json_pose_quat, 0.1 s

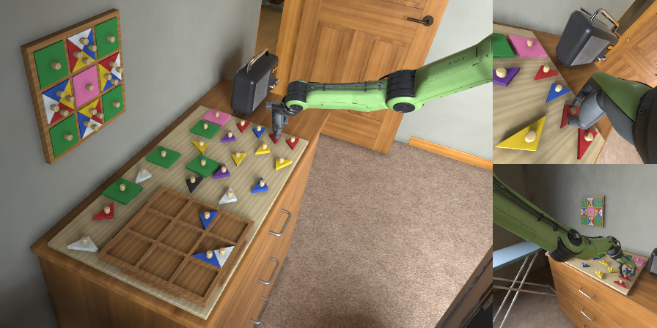R 430 -620 38, 0 0 -100, 1 -100 0, 13, tips 15 27 124, 15 66 125, 7 44 74, -10 40 66. Base. Camera 751 522 802, -16 -77 -61, -99 12 11
{"arm": {"position": [0.430, -0.620, 0.038], "rotation": [0.001, 1.000, 0.006, -0.002], "gripper": 0.013, "thumb": [0.015, 0.027, 0.124], "index": [0.015, 0.066, 0.125], "middle": [0.007, 0.044, 0.074], "ring": [-0.010, 0.040, 0.066]}, "base": [0.000, 0.000, 0.000]}

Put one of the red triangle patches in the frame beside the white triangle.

{"arm": {"position": [0.430, -0.622, 0.038], "rotation": [0.002, 1.000, 0.005, -0.002], "gripper": 0.005, "thumb": [0.015, 0.033, 0.124], "index": [0.015, 0.061, 0.125], "middle": [0.006, 0.044, 0.074]}}
